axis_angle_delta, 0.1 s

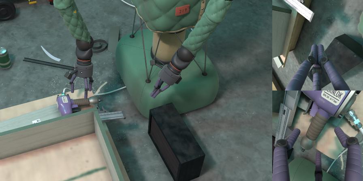R 166 -504 68, 35 -21 -91, -50 -87 1, 83. L 316 -218 105, 7 -61 -79, -82 42 -40, 2. Camera 1400 -765 1501, -61 26 -75, 36 93 3

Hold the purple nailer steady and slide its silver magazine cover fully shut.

right position: 0.1 0.0 -0.2; rotation: 0.56 -0.82 0.15 0.2; gripper: 8.2
left position: -1.4 -4.3 -2.8; rotation: 0.77 -0.61 -0.18 4.4; gripper: 0.0
